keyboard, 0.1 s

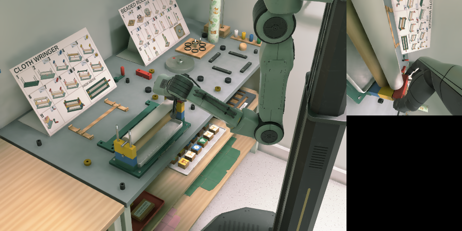R -1 976 1378, 38 69 61, -84 -2 54, 51, tips 19 8 148, 19 103 150, 8 54 76, -13 51 67. Base. Camera 1119, 0 62 79, 100 0 0

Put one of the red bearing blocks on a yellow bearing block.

> x14 thumb -2 -8 0 index 0 9 0
